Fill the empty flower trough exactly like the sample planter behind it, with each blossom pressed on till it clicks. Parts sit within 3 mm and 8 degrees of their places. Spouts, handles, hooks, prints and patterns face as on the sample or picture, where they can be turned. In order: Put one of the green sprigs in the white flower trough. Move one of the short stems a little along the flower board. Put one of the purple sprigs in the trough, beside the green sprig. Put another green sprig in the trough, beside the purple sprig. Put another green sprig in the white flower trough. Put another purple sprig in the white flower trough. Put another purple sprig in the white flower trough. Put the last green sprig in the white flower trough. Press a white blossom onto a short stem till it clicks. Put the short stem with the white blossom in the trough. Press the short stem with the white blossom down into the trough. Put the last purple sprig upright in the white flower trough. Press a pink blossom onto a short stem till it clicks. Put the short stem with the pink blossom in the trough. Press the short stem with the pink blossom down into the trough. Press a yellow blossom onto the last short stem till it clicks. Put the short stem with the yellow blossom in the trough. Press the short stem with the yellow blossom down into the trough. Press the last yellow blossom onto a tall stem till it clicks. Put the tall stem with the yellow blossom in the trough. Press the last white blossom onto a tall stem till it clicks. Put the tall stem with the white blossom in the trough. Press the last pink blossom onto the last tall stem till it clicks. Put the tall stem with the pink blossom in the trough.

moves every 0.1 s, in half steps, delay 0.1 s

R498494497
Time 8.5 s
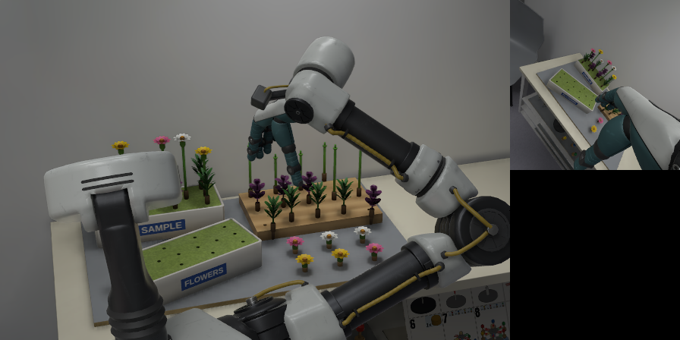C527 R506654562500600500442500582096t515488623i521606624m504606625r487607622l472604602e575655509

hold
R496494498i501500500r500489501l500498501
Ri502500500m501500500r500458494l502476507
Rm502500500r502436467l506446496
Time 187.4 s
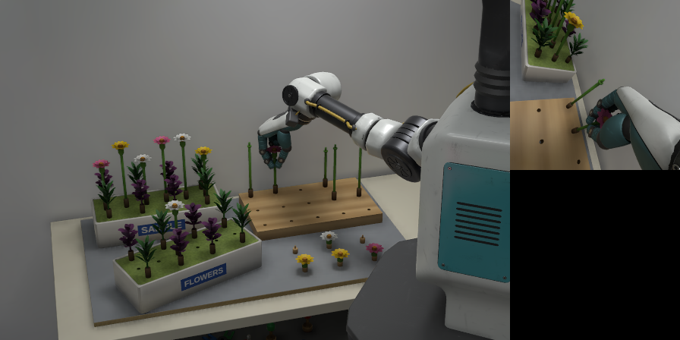C527 R508716688501600505412498547000t515540623i523553624m506550623r490540560l479540555e571670607

R500484497r500501497l500500498
R500468497
R500444497500496500500
R502422496500492500500r499501499l500501499
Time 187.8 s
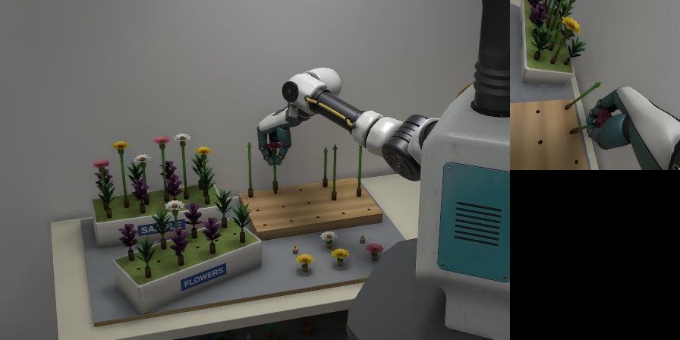C527 R507713688501600505411498547000t515540623i523553624m506550623r491541557l479540553e571669608

R496410488500490500500
R488414477500488500500
R472424458500484500500t501506498m500499500r500501499l500501499
R456436436500480500500
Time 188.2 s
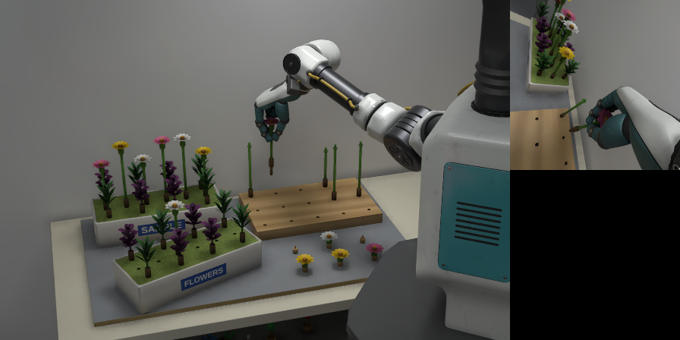C527 R506696685500600506408498539000t515541623i523553624m506550623r490541557l478541552e572666610

R443448418500476500500
R438456412500474500500
R435462411500472500500
R434466407500472500500
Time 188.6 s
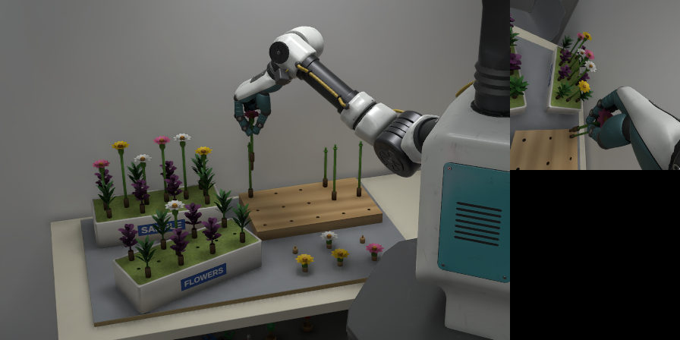C527 R494687670500600506403498523000t515541623i523553624m506549623r490542556l478542551e568667608

R434468407500472500500
R434468407498470501500
R433470408497468500500m500498499r500501500
R434470407499468498500
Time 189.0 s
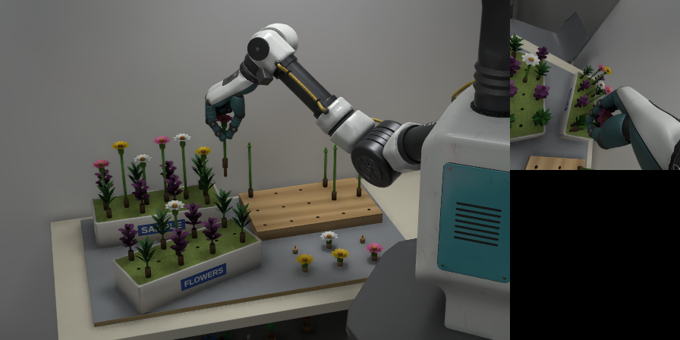C527 R480681651498600505400498503000t515541623i523553624m506549623r490542556l478542551e557669602

R434470407500468500500
R435470408500470500500
R435468408500470500500
R435468408500470500500
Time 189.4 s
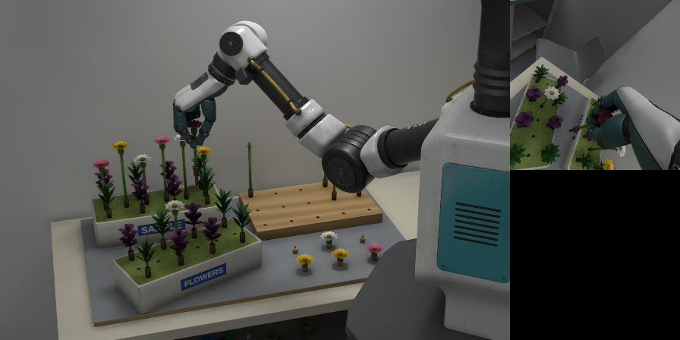C527 R466675633498600505402499481000t515541623i523553624m506548623r490543556l478542551e543667593

R434470407498468501500
R434474407498470501500
R435480408500472500500
R437492410500474500500
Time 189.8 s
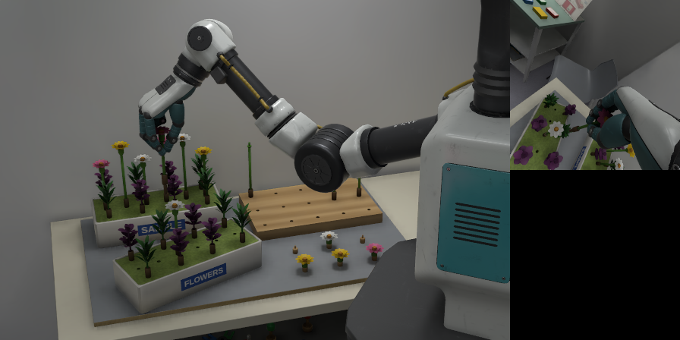C527 R452670614496600504408498460000t515541623i523553624m506548623r490543556l478542551e530661583

R445510421500476500500
R457532437500480500500
R471556457500482500500
R484580475500482503500
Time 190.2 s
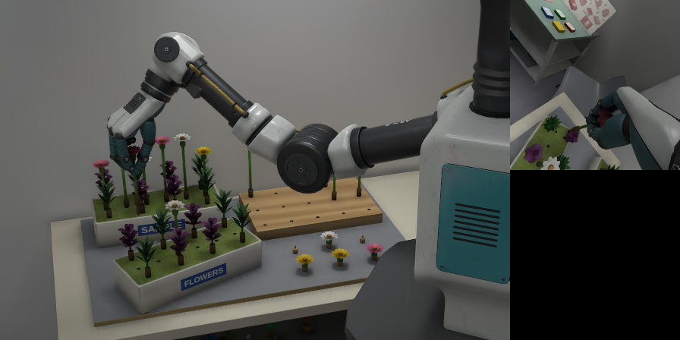C527 R441675600496600503416499445000t515541623i523553624m506548623r490543556l478542551e522657574

R493590488500482503500
R500586493500484500500
R499568496500488500500
R502550496500492500500t502506498m499498498
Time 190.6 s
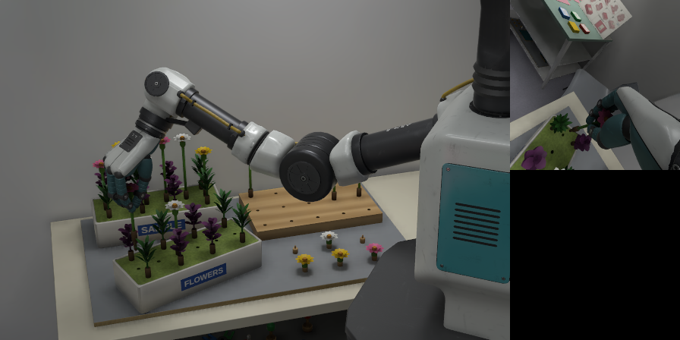C527 R440692598496600503423499436000t515541623i523553624m506548623r490543556l478542551e523660572

R502528496501496502500
hold
hold
Rt502505499m500500501
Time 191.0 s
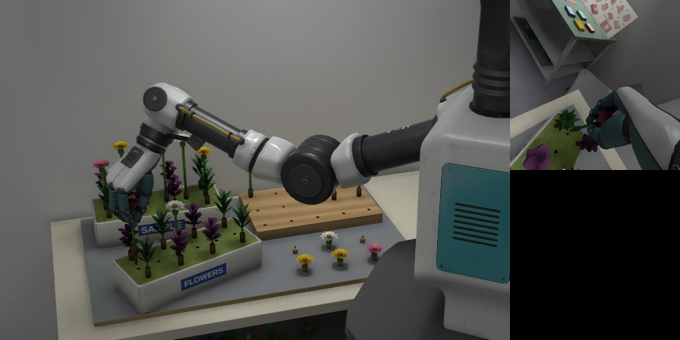C527 R440698597495600503425498434000t515541623i523553624m505547621r490543556l478542551e523661572

hold
R502498499
R506506501
R509514506
R508518504
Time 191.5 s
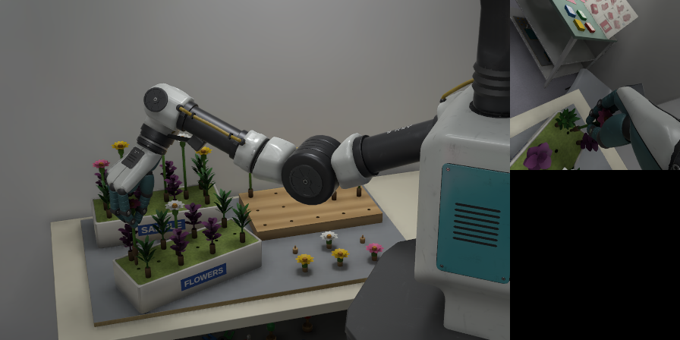C527 R440699598495600503425498434000t515541623i523553624m505547622r490543556l478542551e524661572

R504516499
R502510496
hold
hold
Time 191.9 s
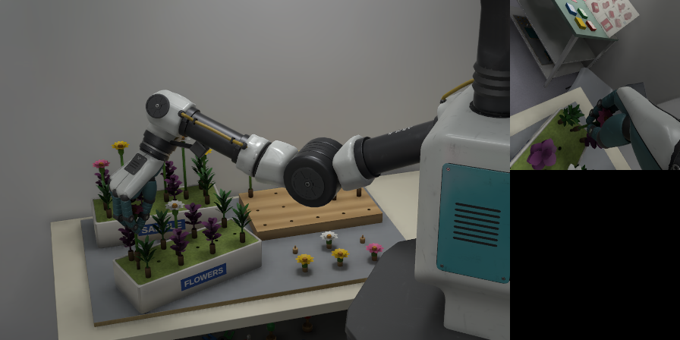C527 R441703598495600503425498434000t515541623i523553624m505547622r490543556l478542551e524663572

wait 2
Rt501504498i500497499m500499499
R501498494t500501500i500499500m500499500
R500494493t500499500i500501500m500501500
R500492493t500497500i500504500m500504500
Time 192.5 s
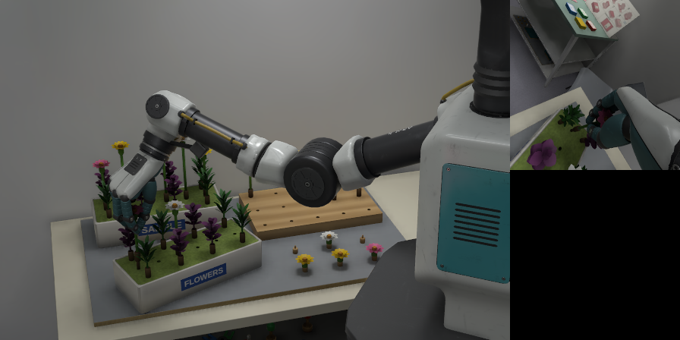C527 R440703598495600503425498434000t515540623i524553624m505547622r490543556l478542551e524663572

R499488496t500495500i500505500m500506501
R499488496t500481501i500516501m500519502r500499502l500499501
R499490496t500480501i500520501m500521502r500498506l501498505
R502492496m501521502r500499505l500499504
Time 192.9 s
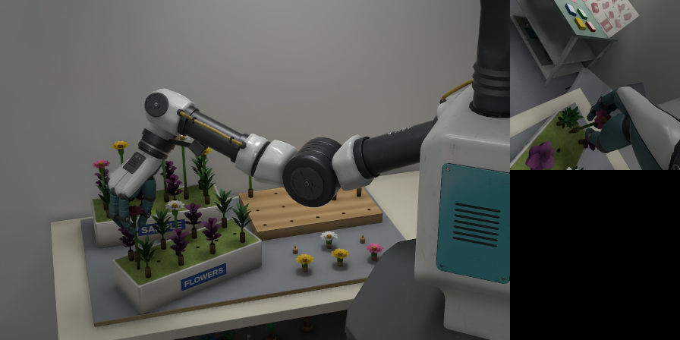C527 R440701598495600503425498434017t515529624i524564625m505559623r490542557l478541552e524662572

Rr500499503l500499503
R500496497t500497500m501506501r500500502l500500502
R500496497r500500502
Rm500501500r500500502
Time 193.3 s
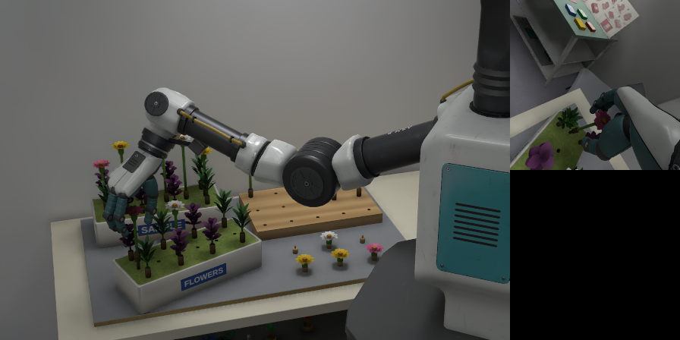C527 R440701598495600503425498434042t515518624i523576625m506575625r490541562l478540556e524662572

Rr500500502l500500502
Rr500500502
Rr500500502
R502476496l501500501
R504440495r500499501
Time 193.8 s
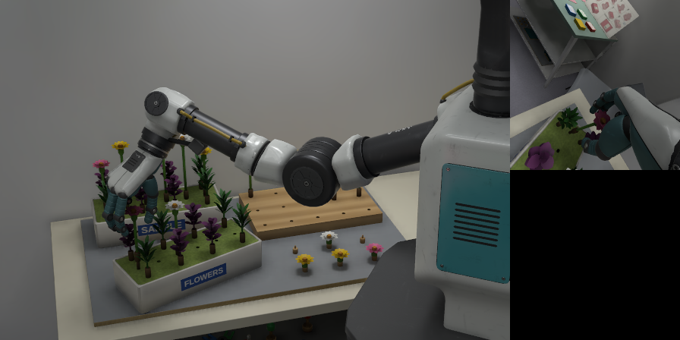C527 R440701598495600503425498434043t515517624i523576625m506576625r490541565l478540558e524662572

R502424493
R500440493l500499501
R491466487
R479484478
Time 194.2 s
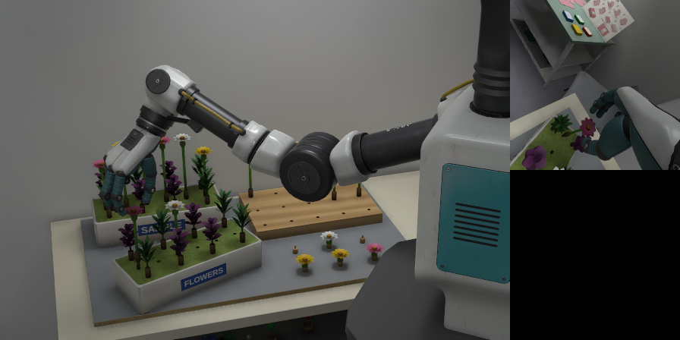C527 R440689597495600503425498434043t515517624i523576625m506576625r490540566l479539559e523660572

R474494474
R477500475
R484506482
R493512490
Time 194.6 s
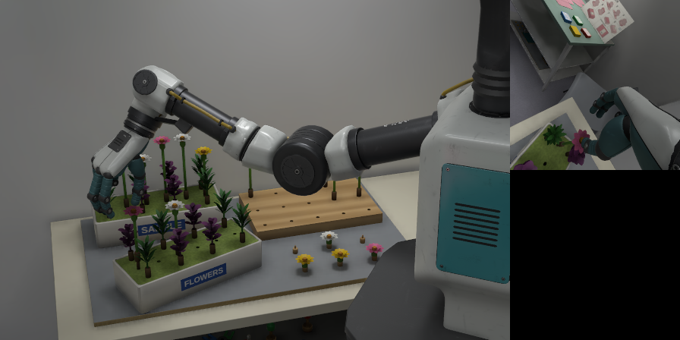C527 R435688593495600503425498434043t515517624i523576625m506576625r490540566l478539560e520656570

R500516497
R502518499
R500520500
R499520498
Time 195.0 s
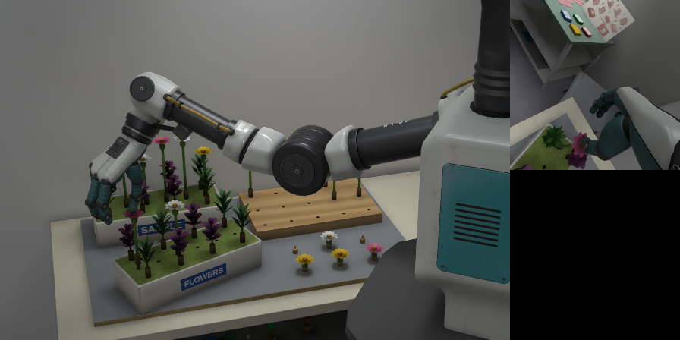C527 R434691592495600503425498434043t515518624i523576625m506576625r490540566l478539560e519655569

R500518500
R502516499
R503512498
R503510498t500499501
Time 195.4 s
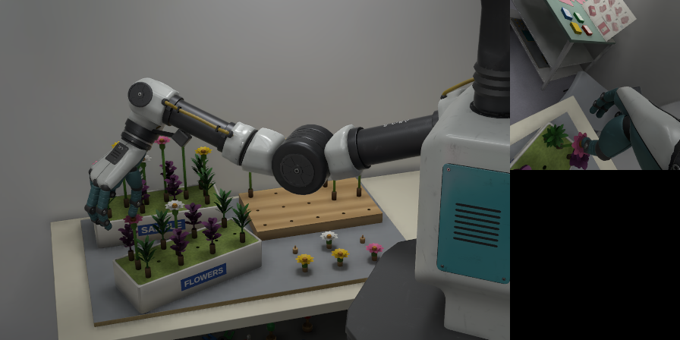C527 R434694593495600503425499434043t515518624i523576625m506576625r490540566l478539560e519655569

hold
hold
hold
R503502498
R503494498
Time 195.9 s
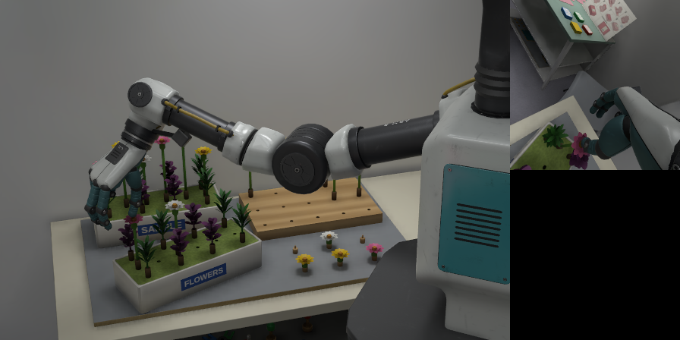C527 R434694592495600504425499434043t515518625i523576625m506576625r490540566l478539560e519655569

R503492498
hold
R502494496
hold
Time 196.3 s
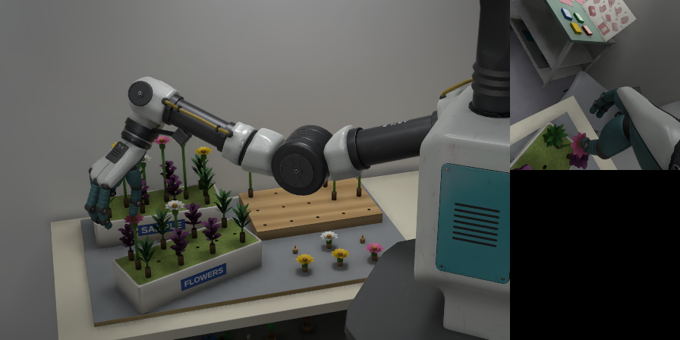C527 R434693593495600503425498434044t515517625i523576625m506576625r490540566l478539560e519655569

hold
R500478497i500501500m500501500
R503460498
R512454499500504500500i500501500
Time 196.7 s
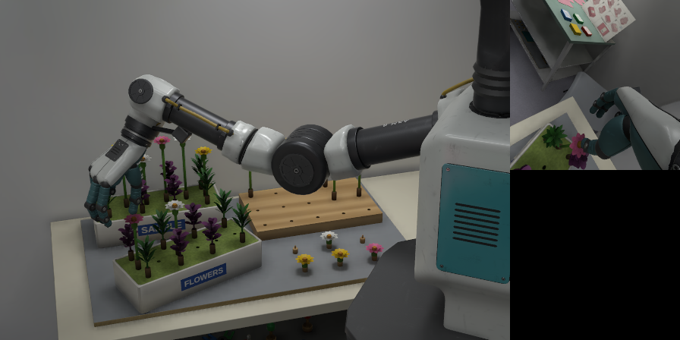C527 R434691593495600503425498434045t515517625i523576625m506576625r490540566l478539560e519655569

R524466499500510500500
R546488501500516500500
R565506504503520500500
R584520506503526500500
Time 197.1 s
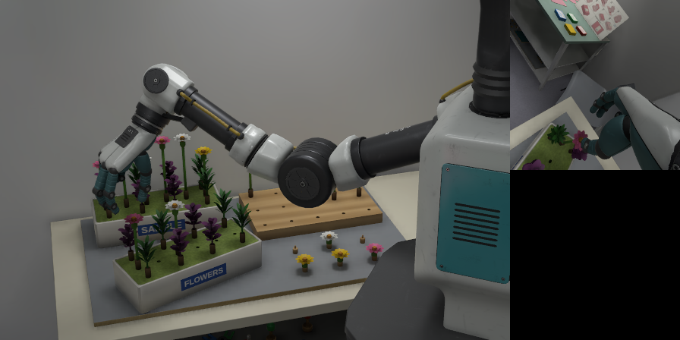C527 R440686593495600503420498440045t515517625i524577625m506577625r490540566l478539560e522661569

R594526506501532502500
R599530507501536502500
R596530506503538500500
R592530507503538500500
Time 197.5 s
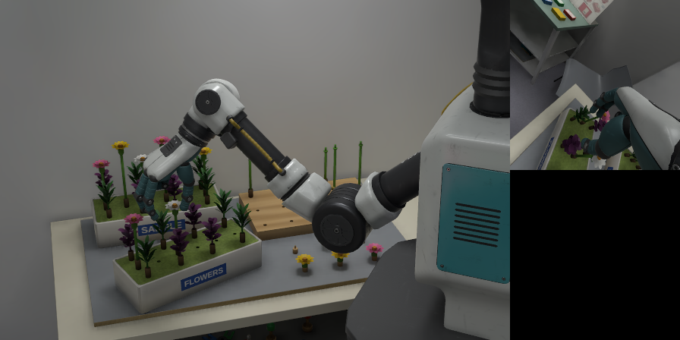C527 R459692595494600506408497460045t515517625i524577625m506577625r490540566l478539560e536681565

R586528509503538500500
R583528511503538500500
R581526513503538500500
R579526514501538502500
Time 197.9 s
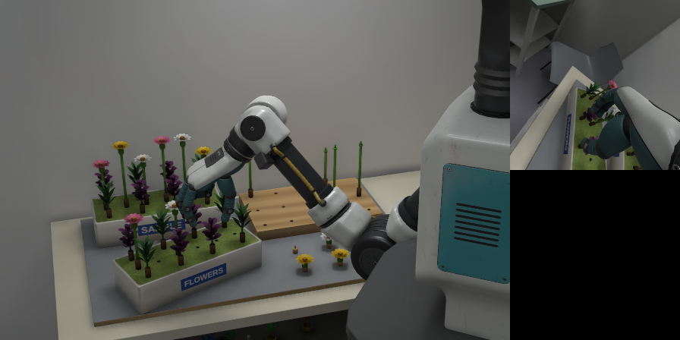C527 R477699598495599509401497486045t515517625i524577625m506577625r490540566l478539560e552694560

R578528515501540502500
R577528518503540500500
R576526519503538500500
R575526522503538500500
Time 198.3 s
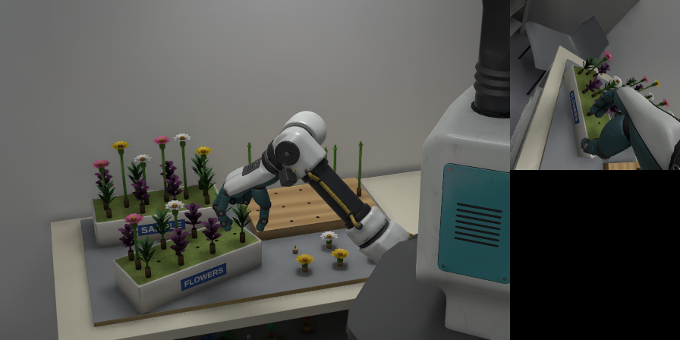C527 R493705601497599511401496514045t515517625i524577625m506577625r490540566l478539560e569702557

R577528523503538500500
R577528528503538500500
R578528529503538500500
R581530533501538502500
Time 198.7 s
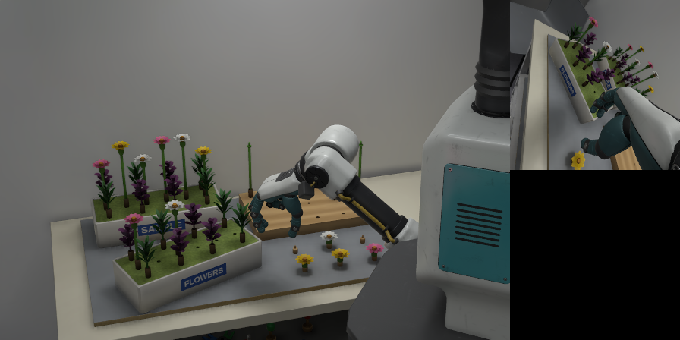C527 R509711607499599513409494540045t515517625i524577625m506577625r490540566l478539560e587705556

R582532534503538500500
R587534538503538500500
R587536538503538500500
R580538535503534500500
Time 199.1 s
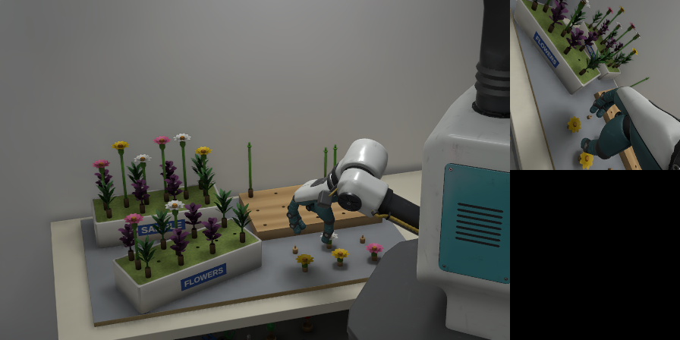C527 R527718615502599514423493563045t515517625i524577625m506577625r490540566l478539560e610702562

R568538529501526502500
R543534518501518502500
R519530509500512500500
R503520500
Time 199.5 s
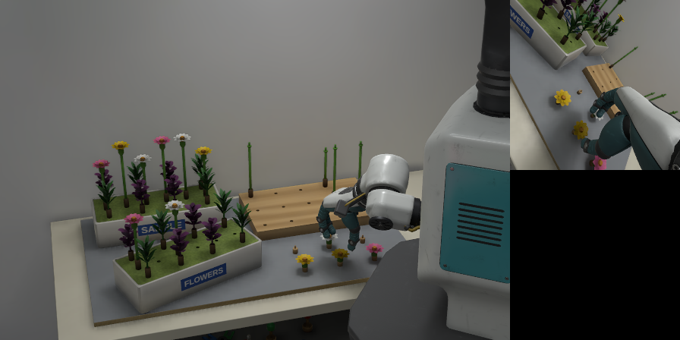C527 R539726620503599514435491575045t515517625i524577625m506577625r490540566l478539560e628692568

R499506498502502499500
hold
hold
hold
hold
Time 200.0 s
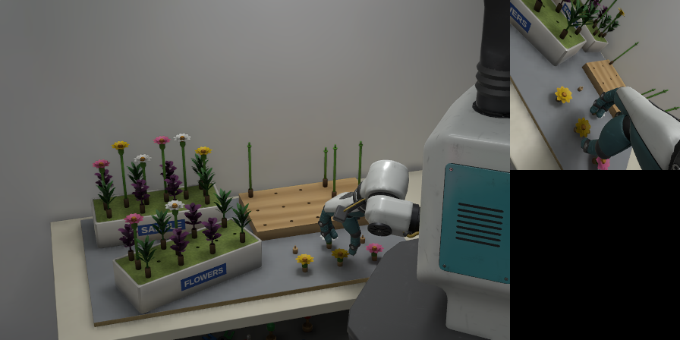C527 R540728620504599515436491576045t515517625i524577625m506577625r490540566l478539560e628693566

R494498499
R493500500
hold
hold
hold
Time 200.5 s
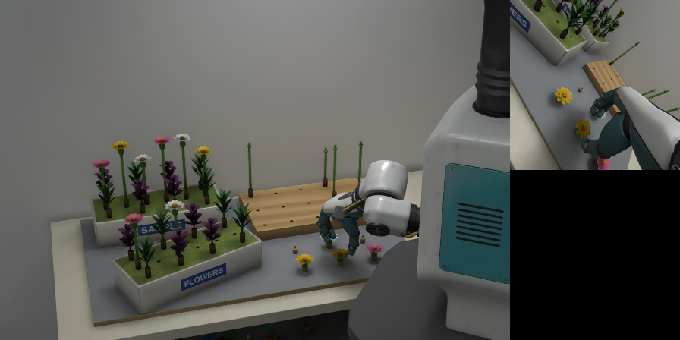C527 R539728621504599515436491576045t515517625i524577625m506577625r490540566l478539560e627694566

R499518496t500506499i500490500m500490500
R500540493i500489500m500489500
R499546496t500506500i500495500m500495500
R499536498t500504500i500496500m500496500
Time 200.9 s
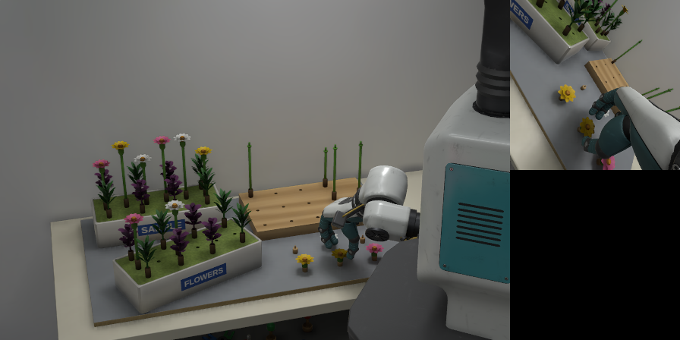C527 R539732620504599514436491576034t515521624i524569625m506570625r490540566l478539560e626695563

R503526498t500503500i500499500m500499500
Rt500504500m500499500
R499498498t500502500i500499500m500500499l500501499
Rt500503500i500498500m500498500l500501500
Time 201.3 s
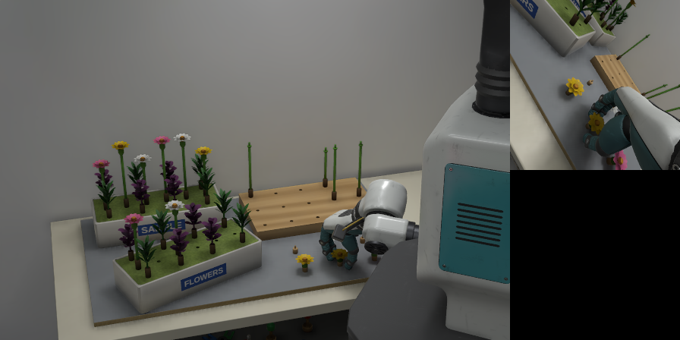C527 R539738620504599515436491576028t515525624i524568626m506568625r490540566l478539560e625696560

Rt500500499m500498500l500500499
Rt500501500m500498501l501500500
R497496500m500499500
R497492500
R499484498
